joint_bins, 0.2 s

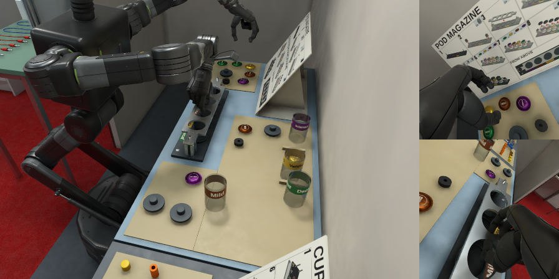R joints 103 -12 -103 80 -81 115 4, 393 51 50, 5 -3 -100, -6 -100 3, 4, tips 17 34 107, 19 61 108, 6 45 63, -10 43 56, -22 42 50. L joints 110 78 -85 115 74 -81 47, 469 378 190, 0 0 -100, -98 -17 0, 44, tips 15 -17 124, 24 -77 126, 6 -76 125, -10 -40 66, -22 -40 59. Torso joints 225. Base. Camera 630 -805 660, -19 74 -65, 97 25 0

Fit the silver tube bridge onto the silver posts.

127 127 126 126 127 128 127 0 128 128 128 128 128 128 128 128 128 128 128 128 128 128 128 128 128 128 128 128 128 128 117 128 128 128 128 128 128 128 128 128 128 128 128 128 128 128 128 128 128 128
